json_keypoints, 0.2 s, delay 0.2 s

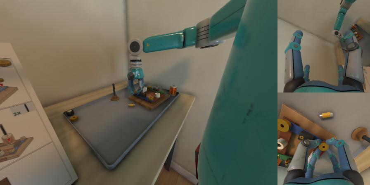R 432 -421 54, 1 0 -100, 96 -29 1, 20, tips 0 -17 123, 17 0 123, 0 17 123, -17 0 122. L 339 -20 424, 28 -96 -7, -92 -25 -29, 126, tips 0 73 123, 73 0 123, 0 -73 123, -73 0 123. Base. Head -51 24. Camera 135 -72 251, 57 -71 -41, -78 -62 0
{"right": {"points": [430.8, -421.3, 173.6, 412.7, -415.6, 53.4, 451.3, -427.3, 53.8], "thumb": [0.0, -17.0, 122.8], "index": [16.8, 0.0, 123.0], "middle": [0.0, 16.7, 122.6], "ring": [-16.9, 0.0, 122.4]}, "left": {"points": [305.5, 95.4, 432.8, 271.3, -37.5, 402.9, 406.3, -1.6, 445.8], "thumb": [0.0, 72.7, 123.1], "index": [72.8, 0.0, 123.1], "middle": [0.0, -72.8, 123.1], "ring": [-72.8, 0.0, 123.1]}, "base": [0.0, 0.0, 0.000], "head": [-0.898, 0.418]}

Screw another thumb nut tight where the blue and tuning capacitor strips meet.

{"right": {"points": [431.6, -421.5, 174.1, 427.1, -409.9, 54.0, 436.4, -433.4, 54.1], "thumb": [0.0, -4.3, 116.7], "index": [-0.9, 0.0, 113.5], "middle": [0.0, 0.7, 114.6], "ring": [-1.9, 0.0, 114.3]}, "left": {"points": [305.5, 95.4, 432.8, 271.3, -37.6, 402.8, 406.2, -1.6, 445.9]}, "base": [-0.1, 0.0, 0.000], "head": [-0.896, 0.416]}
